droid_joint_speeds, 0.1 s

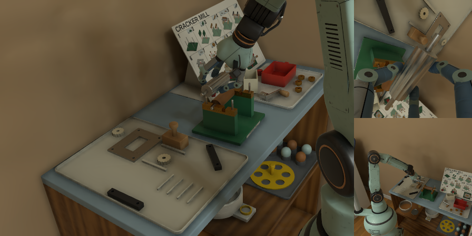R joints 61 1 125 51 36 -78, 292 -343 227, 50 -16 -85, 79 -30 53, 46, tips 0 -26 148, 27 19 147, -28 19 147. Torso joints 279. Base. Camera 113 622 713, 25 -82 -52, -97 -24 -9

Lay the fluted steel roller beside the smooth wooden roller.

[0.68, 0.57, -0.18, 1.50, 0.48, -1.91, 0.78, 0.000, 0.000, 0.000, 0.000, 0.000, 0.000, 0.000, 0.000, 0.000, 0.000, 0.000, 0.000, 0.00]
